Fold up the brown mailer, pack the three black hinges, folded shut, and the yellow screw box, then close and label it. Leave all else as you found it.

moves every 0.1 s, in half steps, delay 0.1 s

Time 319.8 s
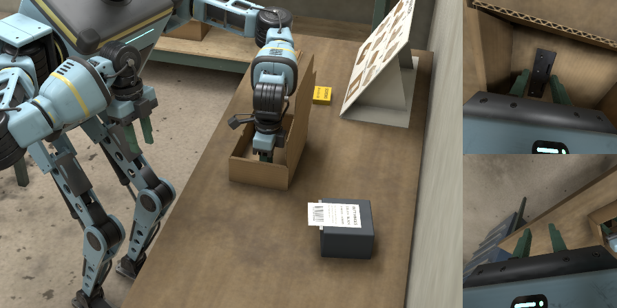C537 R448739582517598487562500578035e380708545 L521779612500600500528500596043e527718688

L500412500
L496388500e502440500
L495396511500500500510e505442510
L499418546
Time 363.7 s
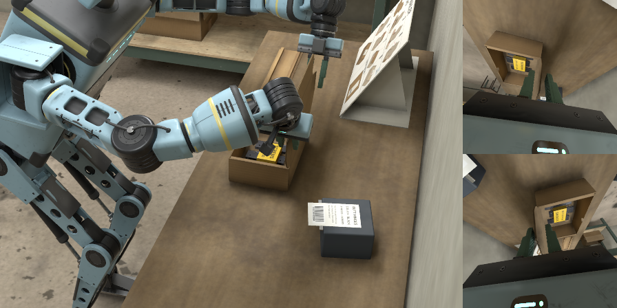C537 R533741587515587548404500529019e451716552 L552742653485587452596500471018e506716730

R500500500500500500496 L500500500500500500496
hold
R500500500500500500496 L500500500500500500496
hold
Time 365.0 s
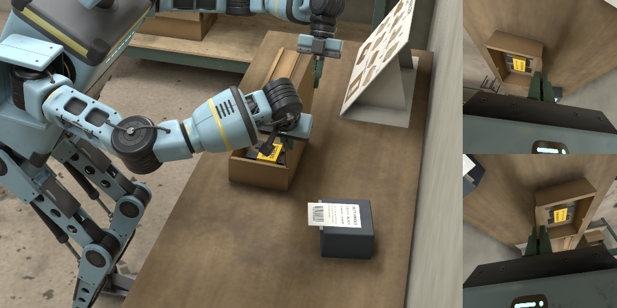C537 R533742587515587547405500531002e451716551 L552742653486587452596500472002e506716730

R483500512500574500500 L474500501492438501500
R485500516500578502500 L474500497490434501500e484512566
R488502517500580502500 L475500494490434499505
R490502519500580502500e498502498 L475500490490434499500
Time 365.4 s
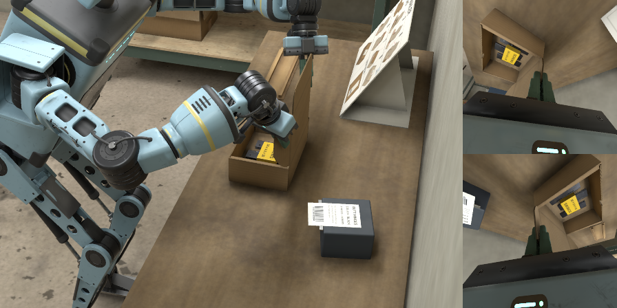C537 R530741589537586533432501573002e442719542 L548742653509585448599499515003e503719744

R494502521502582504500e516506515 L477500488490432499500
R496502522502584504500e531500529 L478500484492430497500
R498500522500586504500e542484540 L480500480492430497500
R500500524500586504500e549476551 L482500476493428495500
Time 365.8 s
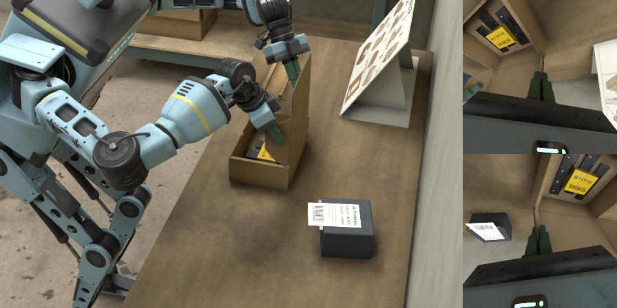C537 R528742593551586502496501600002e446718546 L542742651540581458574499567003e503719746

R496504522499574494500e541488546 L483500474493428493500
R482510520495540470500e505510508 L485500471495430492500
R468520517487510451500 L484504476492440485500
R461528516485498445505 L475510488486468461500
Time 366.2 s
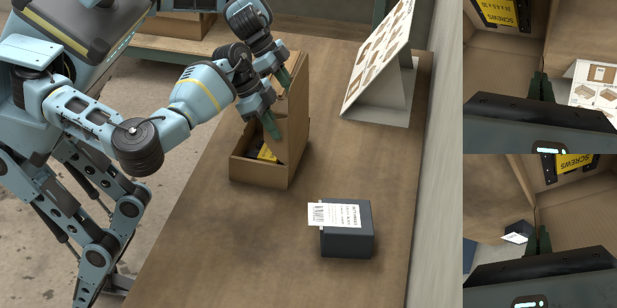C537 R526742596554581478538500592003e450718550 L539743647559578479534500594003e505718734

R464536518483496447500 L466522501482492441500
R470540517483498449500 L467530509484500435500e493540515
R475538514488498457500 L471530507484502435505e494532505
R487526509494498478500e488538501 L474532503486502437500e493540493
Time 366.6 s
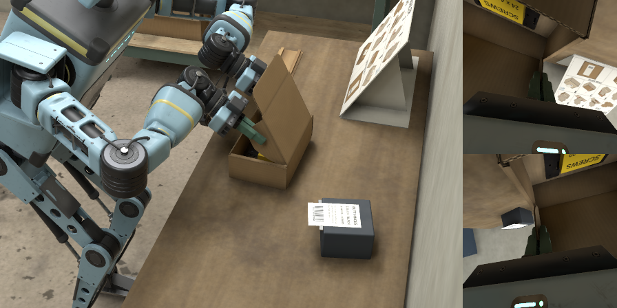C537 R519747599583547469537496593003e443728545 L533747647586546481520504598003e505725732

L478534500486500441500e492546485
L486522497490502461505e494532484
R502500504502496502500 Le497514494
R502496504
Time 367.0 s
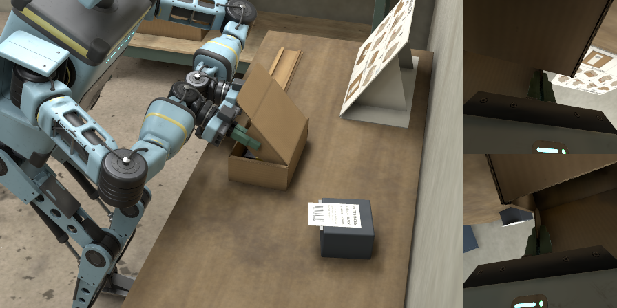C537 R517751600587537468537495593003e441733545 L529752648597507478521507597003e503733731

hold
R503496506500498500517 L498506496504502500500
hold
R502498502
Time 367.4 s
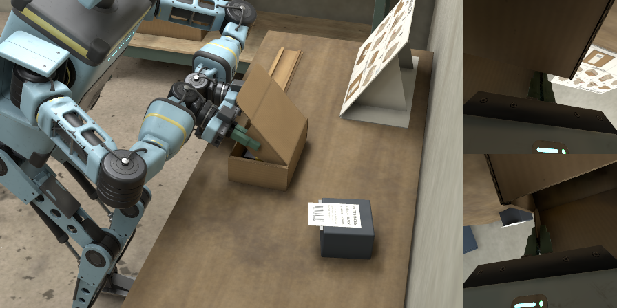C537 R517750600587537469536494593018e441733545 L529753648597507477522507597003e503733731

hold
hold
hold
R496500500501498506500
R463496508505494528500e495494494
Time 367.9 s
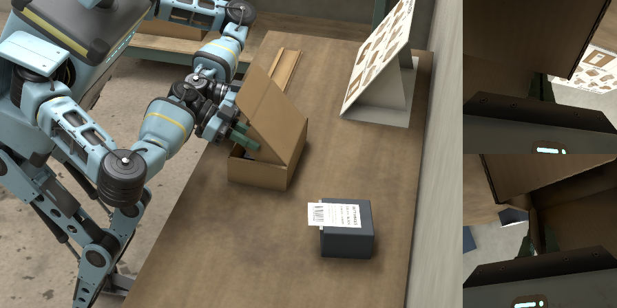C537 R517750600587537469536494593020e441733545 L529753648597507477522507597003e503733731

R425488515509490551500e497480490
R419484498516484561500
R437482472524480562500
R462478445530476557500
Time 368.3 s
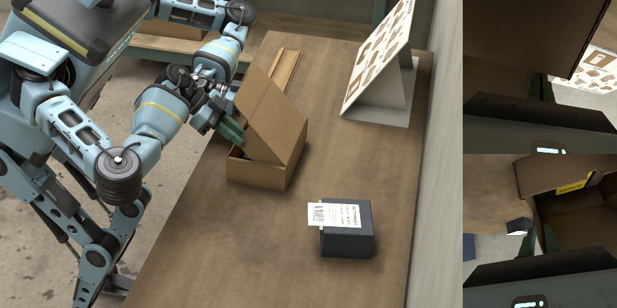C537 R503748600570569482528497596019e436727539 L528753648597507476523506597003e503733731

R485470431531472549500
R504460441518458542500
R517452464497440534500
R524450484485428528500
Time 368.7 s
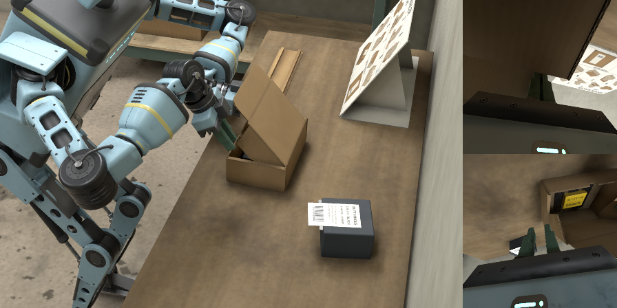C537 R501740588542590510504487599019e429720533 L528753648597507477523506597003e503733731

R527452491480424526540
R530456499480422522540e560448542
R535460509479422516538e550430543
R540462516483422510500e547424548
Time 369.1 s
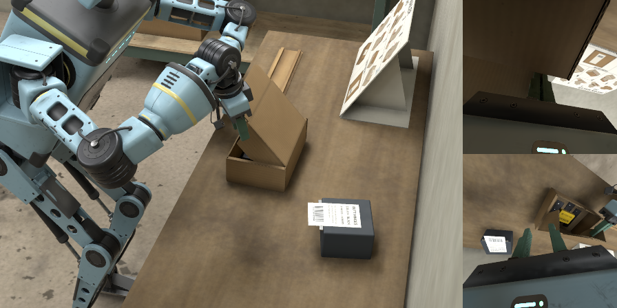C537 R506731587520597514457496590042e438712539 L528753648597507477523506597003e503733731

R545464524485420508500e548426556
R548472537487422507500e553436573
R551470553486428505500e555438587
R545480572490448503500e549458588
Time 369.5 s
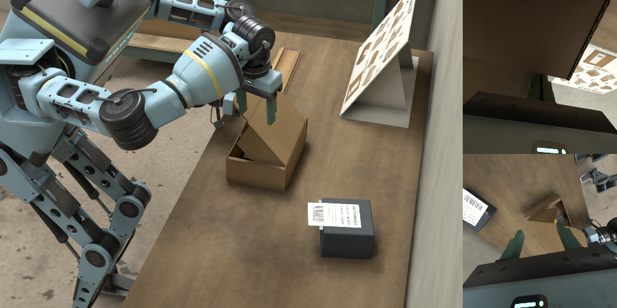C537 R515723592506599510414500551065e449696551 L528753648597506477523506597003e503733731

R537490589496476500500e542478582
R530500598498492500500e538492581
R528504598e534492583
R514512583
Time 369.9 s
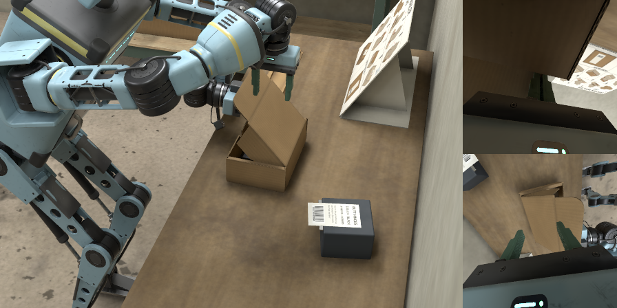C537 R524720610501600506404500529065e459690570 L528753648597507477523506597003e503733731

R494520559
R487516531
hold
hold
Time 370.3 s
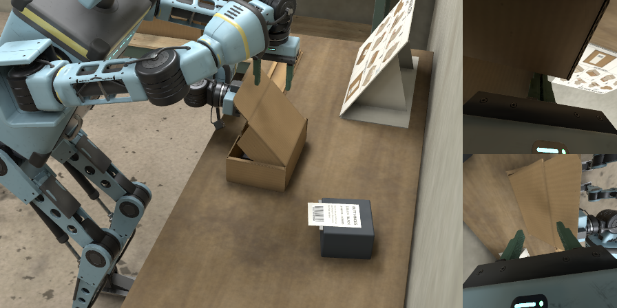C537 R524724624502600506404500529065e463691578 L528753648597507477523506597003e503733731

hold
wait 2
R502500498
hold
hold
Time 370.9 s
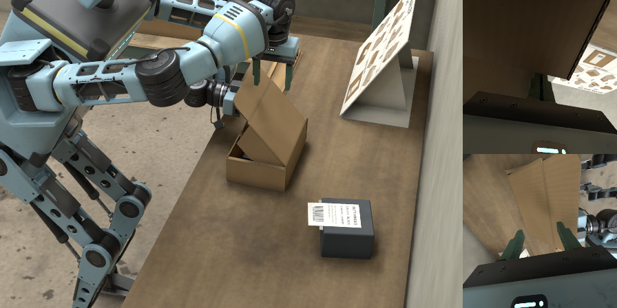C537 R524724624502600506404500529065e463691578 L528753648597507477523506597003e503733731

R468522505500502500500 L502502500502498500490
R440544508500504500500
R450552505
R472552503
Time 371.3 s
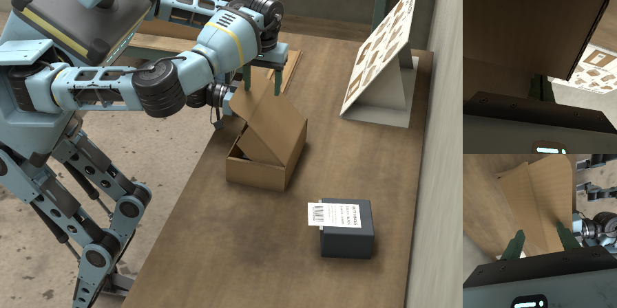C537 R517729625503600506405501531064e461694572 L528753647597506476524506597003e503733731

R490554501501500506500e499524488
R500552498503498508500
R508546495501498506500
R512540495498500502500
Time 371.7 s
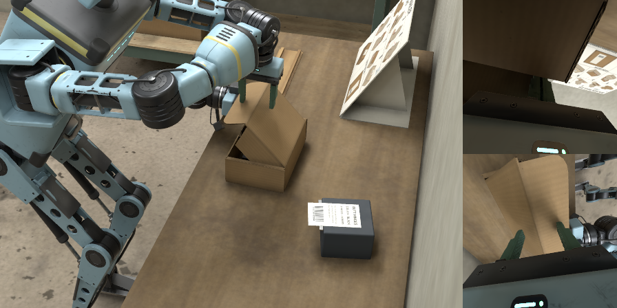C537 R516739625499600508405497530065e461700569 L528753648597506476524506597002e503734731

R512530495495500490500
R510522497494500477489
R510514497491500473500
R510510497491498475483
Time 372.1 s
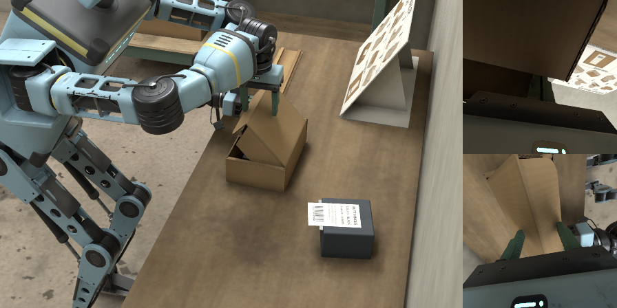C537 R518743625511599504405510531056e460702567 L528753648597507476523506597002e503733731

R506508497494498484500 L502498502500498500500
L502498502500498500518
hold
hold
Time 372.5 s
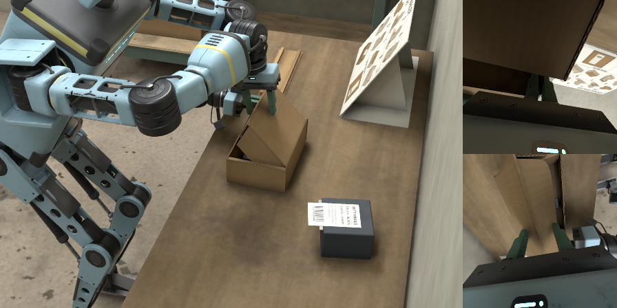C537 R518743624518598501406517530049e459701565 L529753648597507477523506597015e503733731

hold
L494498497500500502500
L468498503503500510500
R502508502500500498500 L443496514506500522500e500500498
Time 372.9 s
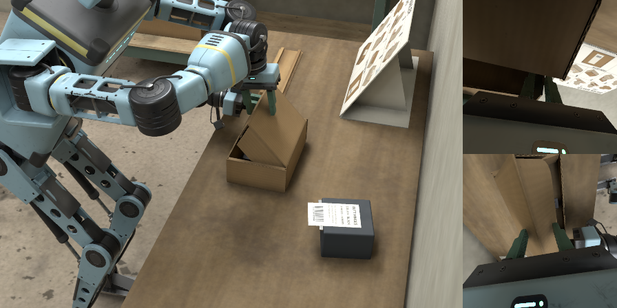C537 R518743624518598501406516530050e459701565 L526754649597510477522505597020e503734731

R500514500497500492500 L449490533512500539500e502484520
R496520502497500486500 L467486550518500557480e503470546
R492530503492500477500 L493480555516510563500e494462583
R488538501488502465496 L515476555510524561500
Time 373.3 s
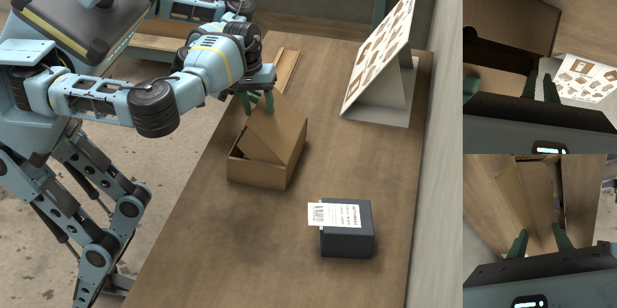C537 R517745625525597500408524529049e459701564 L518751656588542479523502597006e503731735

R488540501488502461500e488506477 L528472543500534560500e466472624
R488540501488500463500 L533470531494534561500e463500594
R490536501489500467500 L538474516490532561500e473510557
R492532501491500473500 L542474500484530564500
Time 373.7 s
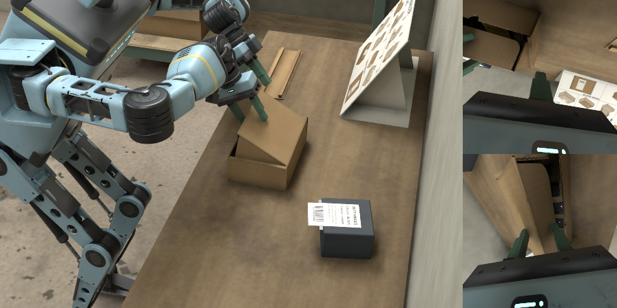C537 R515752626552585491419552526046e456703560 L525745665554574462541516590000e497725758

R492528501498500496500 L533478491483522550500
R490520501509500531500 L515486492488512525500
R488516501516500557500
R490512501520500564500
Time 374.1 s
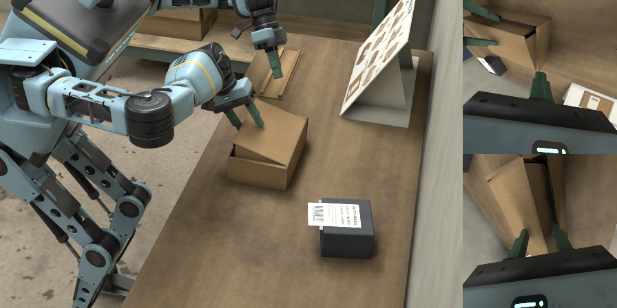C537 R512757626540591494413541528047e457706560 L530741664525582448545537581000e496725761

R494512503520500558529
R496514502515500547500
R496516502512498537500
R498520502511500529500
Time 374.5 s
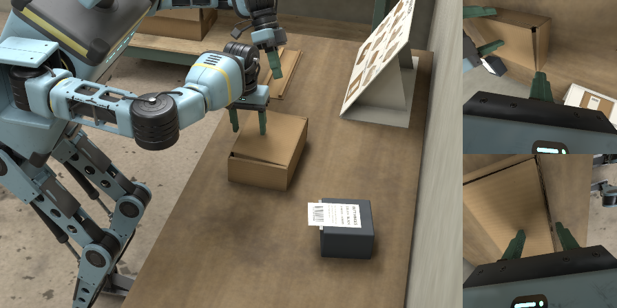C537 R511760627509600504405507531069e459709563 L530741663525582449545537581000e496725761

R502518500506500520500
R502510500e505500510
hold
R500510500502500502500
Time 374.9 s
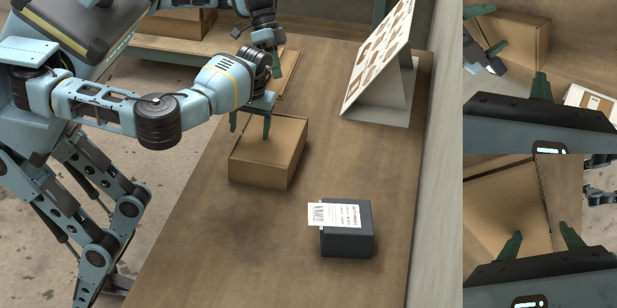C537 R511761627498600507405496530075e460711566 L530741664525582449545537581000e496725761

hold
hold
R502468498 L503504451498500502500
R505430489502498500460 L503508403496500504500
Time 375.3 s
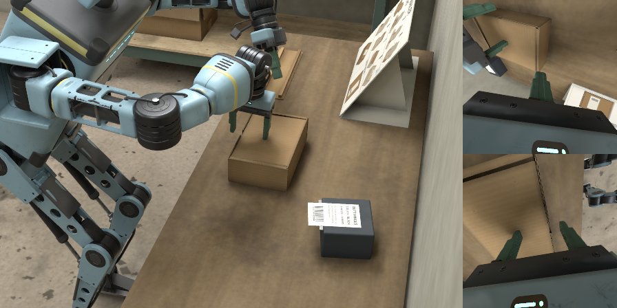C537 R511761627498600508405496530076e460710566 L530741663525582449545537581000e496725761

R512428459503494486460 L501508383497502506500
R515456428503492474460e457478430 L499508386497502506500
R517480410505488465468 L499506386494502505500e520500402
R521496404504486463500 L501508385494502505500e513496404
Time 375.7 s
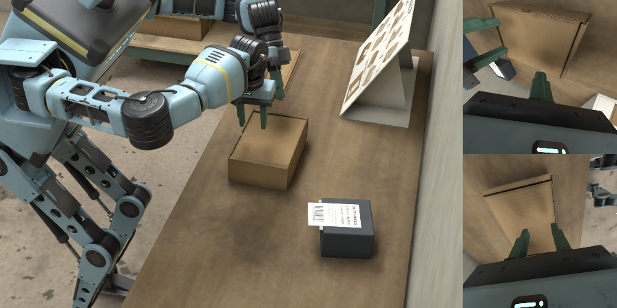C537 R514748613514598510404512525029e452705553 L530744635520581446544542579000e504727735

R521502404504488463500 L501506387494502505500e506496401
R521506404504488463500 L500510396495502507500e501498407
R521502404504488461500 L500504436e498500444
R521500404504488461500 L500502480
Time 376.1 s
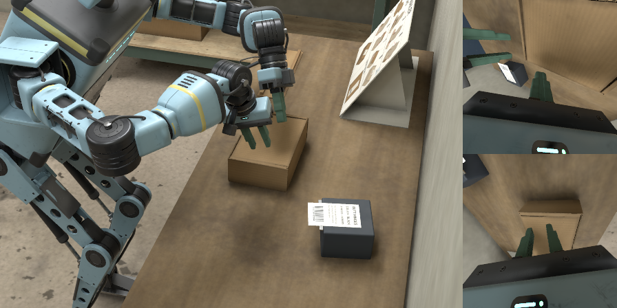C537 R518749594537592515408534517026e440708540 L530745615516581443543546577000e505726719

R521500405504486461500 L502500502
R521500405504486461500
R519502404504488463500
R519500404504488463500
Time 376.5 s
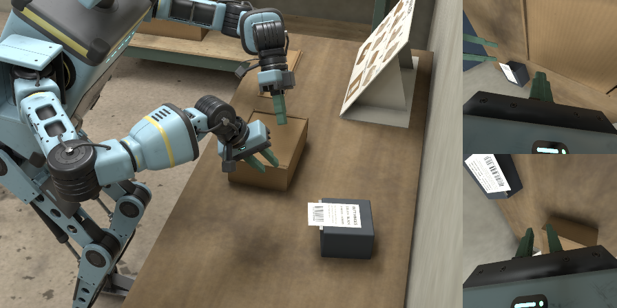C537 R522749573560577522420559510026e422715529 L530745614516580443543547577000e504727717

R519500406504488461500 L500500500
R519500406504488461500
R519498406504488463500
R517496410504488463500
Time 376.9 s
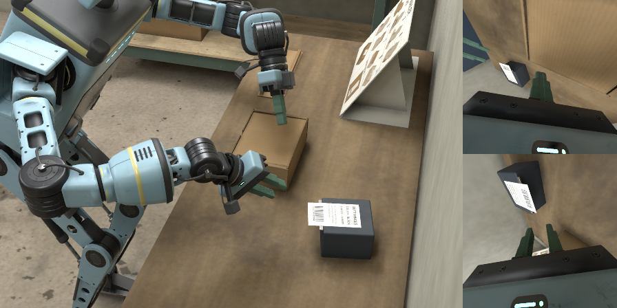C537 R526749552576557530439579505026e409721524 L530745614516580442543547577000e504727717

R510498443502492476500
R504500480
hold
hold
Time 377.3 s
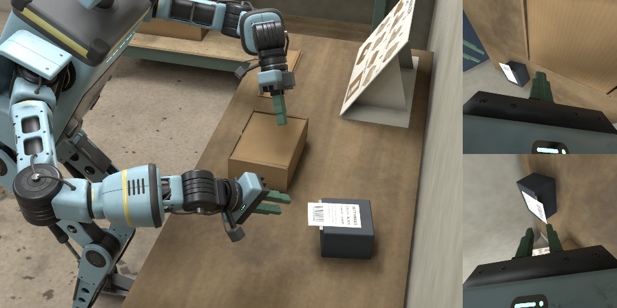C537 R527748542582546535450587504026e405726524 L530745614516580443543547577000e504727717

hold
hold
R498500500
R498500502
hold
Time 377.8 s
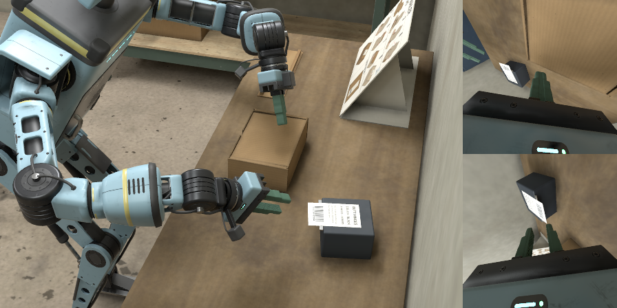C537 R527748542582546534450586504026e405726524 L530745614516580442543547577000e504727717

hold
R515522509500498480500
R532542517498496460500
R538550518497498454500
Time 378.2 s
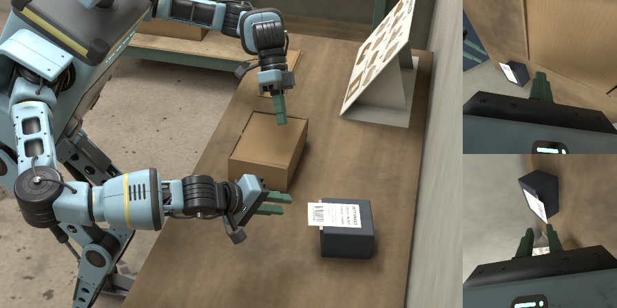C537 R529751544585538536458591503026e405728524 L530745614516580442543547577000e504727717

R542540518498500460500
R542532518499500470500
R540520516498500480500
R536510515499502490500
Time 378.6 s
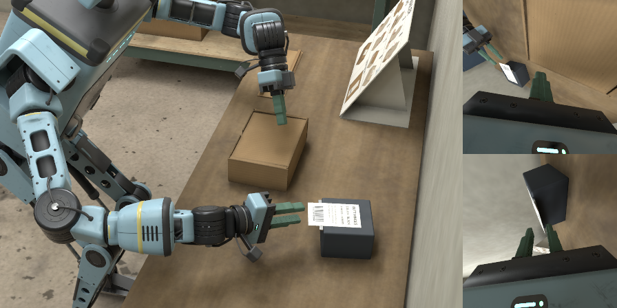C537 R538759548592515536483599501026e410748532 L530745614516580443543547577000e504727717

R533502513
R527498509500500500474
R515500505
hold
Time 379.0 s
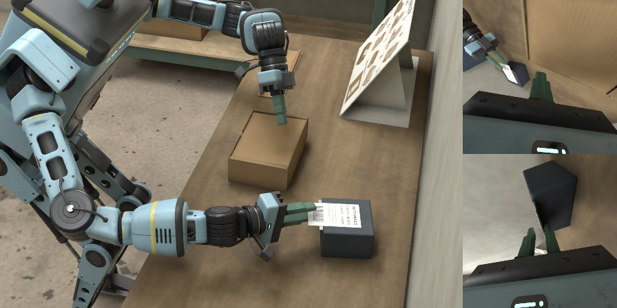C537 R545760550593513535486599501005e417752538 L530745614516580443543547577000e504727717

hold
hold
hold
hold
hold
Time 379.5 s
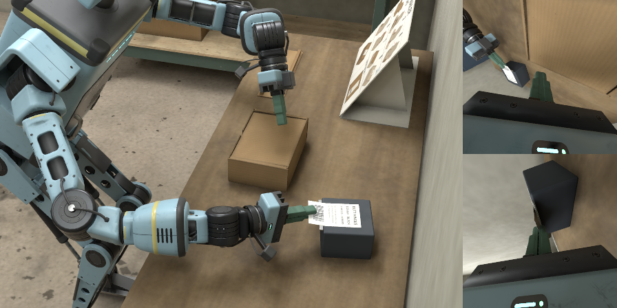C537 R545760550593513535486599501000e417752538 L530745614516580443543547577000e504727717

hold
Re501512508
Re502524516
R500500500e502528520
